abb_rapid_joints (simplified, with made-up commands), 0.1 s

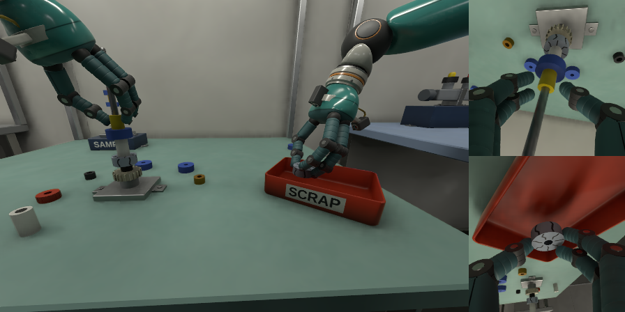R joints 84 97 -66 118 118 -60 -139, 423 -250 54, -4 47 -88, -99 11 11, 28, tips 0 -23 145, 12 25 147, -12 18 145. L joints 139 69 -107 118 -89 44 147, 527 66 144, 35 -36 -87, 43 88 -19, 29, tips 0 24 145, 12 -23 147, -12 -22 147. Torso joints 377. Base. Head -19 18. Camera 183 -30 164, 90 -31 -30, -32 -95 0
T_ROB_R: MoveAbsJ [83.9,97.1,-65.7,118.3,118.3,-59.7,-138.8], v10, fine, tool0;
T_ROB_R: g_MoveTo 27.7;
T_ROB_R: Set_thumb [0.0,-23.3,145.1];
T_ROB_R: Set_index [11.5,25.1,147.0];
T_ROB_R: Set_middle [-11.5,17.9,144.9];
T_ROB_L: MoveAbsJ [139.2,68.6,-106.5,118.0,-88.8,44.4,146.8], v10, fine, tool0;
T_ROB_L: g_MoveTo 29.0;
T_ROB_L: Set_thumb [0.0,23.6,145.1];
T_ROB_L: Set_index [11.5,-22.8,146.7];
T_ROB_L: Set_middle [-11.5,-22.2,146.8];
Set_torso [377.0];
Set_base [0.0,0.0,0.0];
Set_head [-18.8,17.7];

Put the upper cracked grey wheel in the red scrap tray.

T_ROB_R: MoveAbsJ [84.8,96.0,-70.6,117.7,116.9,-56.3,-140.5], v200, fine, tool0;
T_ROB_R: g_MoveTo 12.7;
T_ROB_R: Set_thumb [0.0,-17.3,144.0];
T_ROB_R: Set_index [11.5,16.6,145.0];
T_ROB_R: Set_middle [-11.5,18.2,145.1];
T_ROB_L: MoveAbsJ [139.4,68.7,-106.4,118.1,-88.7,44.6,146.8], v10, fine, tool0;
T_ROB_L: g_MoveTo 28.9;
T_ROB_L: Set_thumb [0.0,23.7,145.1];
T_ROB_L: Set_index [11.5,-22.7,145.9];
T_ROB_L: Set_middle [-11.5,-22.3,146.9];
Set_torso [376.0];
Set_base [0.1,0.0,0.0];
Set_head [-18.7,17.7];
